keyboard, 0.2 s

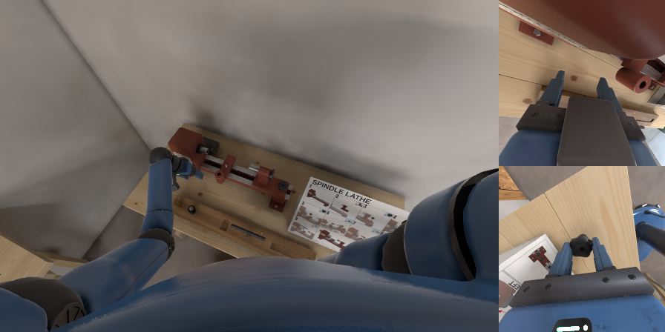R 490 903 6, 2 100 0, -59 1 -80, 39. L -252 838 435, 28 95 16, 95 -26 -14, 64. Base. Camera 1718, 0 86 50, 100 0 0

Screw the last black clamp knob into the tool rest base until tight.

R> d13 r33 w17 q3 l2 x39
